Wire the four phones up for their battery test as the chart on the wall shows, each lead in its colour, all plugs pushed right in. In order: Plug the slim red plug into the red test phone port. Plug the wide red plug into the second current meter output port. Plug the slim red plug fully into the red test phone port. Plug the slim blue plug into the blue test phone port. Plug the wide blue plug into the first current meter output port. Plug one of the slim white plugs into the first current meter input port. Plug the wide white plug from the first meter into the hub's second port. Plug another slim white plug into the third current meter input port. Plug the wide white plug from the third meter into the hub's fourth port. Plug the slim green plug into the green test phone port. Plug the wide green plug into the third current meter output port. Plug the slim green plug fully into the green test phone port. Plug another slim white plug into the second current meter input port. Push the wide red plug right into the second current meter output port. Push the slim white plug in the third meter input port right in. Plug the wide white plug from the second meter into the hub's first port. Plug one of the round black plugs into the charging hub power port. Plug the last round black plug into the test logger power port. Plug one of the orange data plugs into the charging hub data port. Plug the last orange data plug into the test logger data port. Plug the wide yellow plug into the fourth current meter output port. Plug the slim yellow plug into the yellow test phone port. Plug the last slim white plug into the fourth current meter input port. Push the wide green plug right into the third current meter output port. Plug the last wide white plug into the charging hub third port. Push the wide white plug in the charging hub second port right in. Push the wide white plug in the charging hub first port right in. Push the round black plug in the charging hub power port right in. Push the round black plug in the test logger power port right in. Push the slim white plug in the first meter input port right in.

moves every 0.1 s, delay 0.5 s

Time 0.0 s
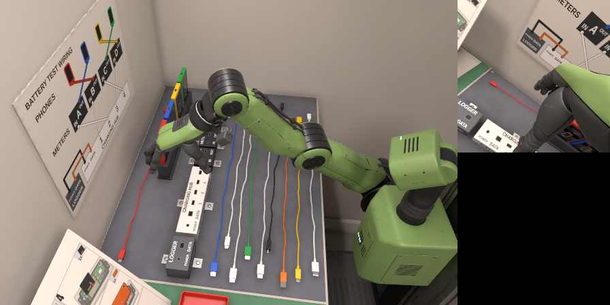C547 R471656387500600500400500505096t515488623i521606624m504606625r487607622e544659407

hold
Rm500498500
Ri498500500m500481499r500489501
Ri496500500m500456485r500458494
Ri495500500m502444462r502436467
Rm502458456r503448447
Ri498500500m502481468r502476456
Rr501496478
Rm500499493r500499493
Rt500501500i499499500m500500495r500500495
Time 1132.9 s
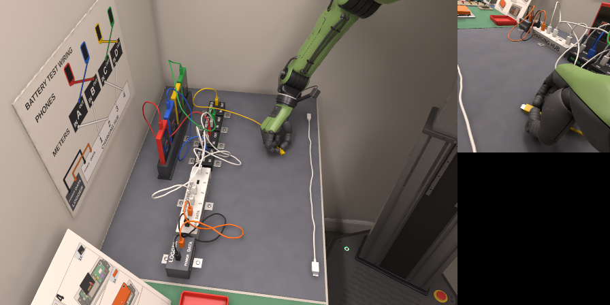C547 R537708449520590462417495444000t519539604i519559609m506543574r490541566e578603481

Ri500501501
hold
Rt497496503i500502501
R499502499t498501503i500496501
Rt499502502
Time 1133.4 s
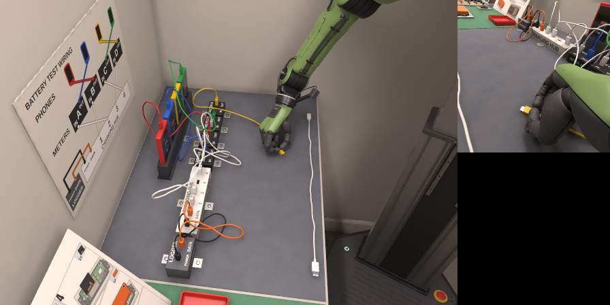C547 R536708449520590462417495445000t519539605i519555606m506543574r490541566e578603481

R499502499500501500500i499500500
R499502498501503498500t499502502
R500502498502504496500i500501499
R500502498503505495500t498501502
R500502498503506495500t498501502
Rt498498501i500498499
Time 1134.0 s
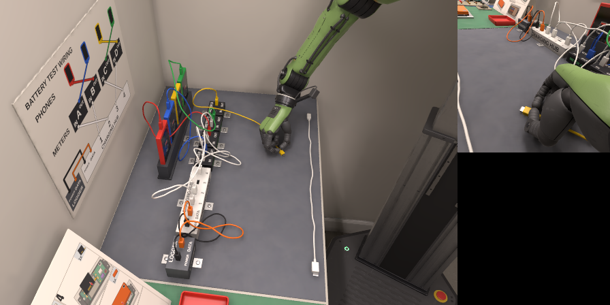C547 R536708449520590462417495445000t519539605i519556609m506543574r490541566e577603481

Rt499501499i501495497m500500498r500500498
Rt500504498i502491495m500500497r500500497
hold
Rm500500497r500500497
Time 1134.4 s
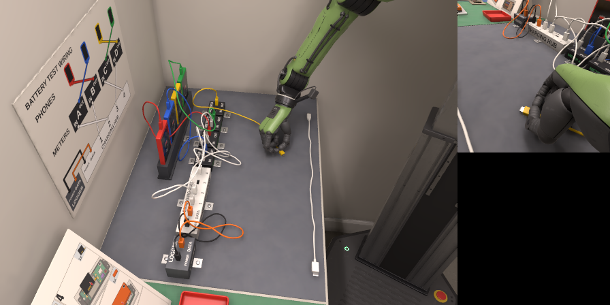C547 R536708448522590463414501449000t519542605i519556608m506543574r490541566e577602482

R500500499499498502500t499504499m500500497r500500497
R499500498498496504500m500500497
R498500498496494506500i501493496m501500497r500501497
R499500498495493507500m501500497
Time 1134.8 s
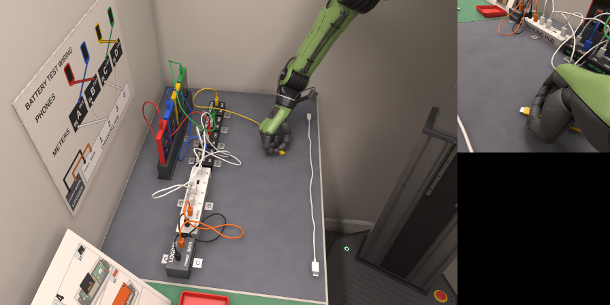C547 R536708448524590464412504452000t519543603i519555607m506543572r490541564e577601482

R500500499496494506500t500505498m500500497r500501497
R501500499497496505500m500500497r500501497
Rm500501498
Rt499505498m500501498r500501498
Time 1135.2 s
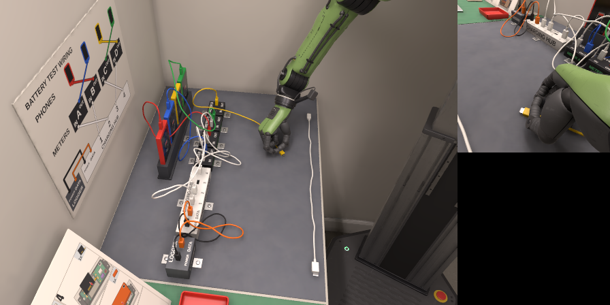C547 R536708448522590463414501449000t519543604i520554607m506543569r490541561e577602482

R500500500500500500500
Rm500501499
hold
hold
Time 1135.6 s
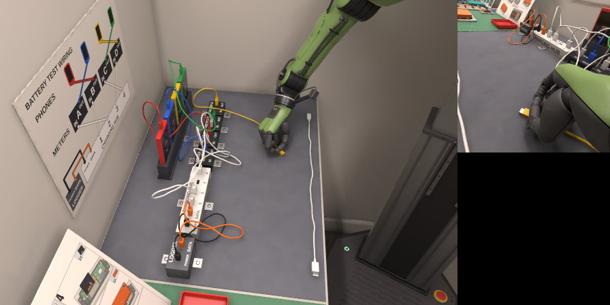C547 R535708448518590460419491443000t519543604i520553607m506543565r490542557e578605480

hold
R502500501501500499500t499503498i500496497m500500499r500501500
R503500502t498498501i499500500m500501498r500501499
R504500502t499497501m500500501r500500501
R504500502i500501500m500499504r500498503
Rt500499500i501498499m500498505r500498504
Rt500503499i501495497
